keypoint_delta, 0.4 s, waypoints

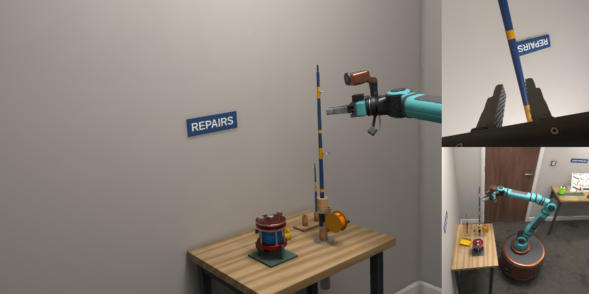R 364 242 1639, -91 10 41, -41 0 -91, 30. Base. Camera 722, -2 20 98, 100 8 0

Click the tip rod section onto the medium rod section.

R518652578491518481499518478 B500500500
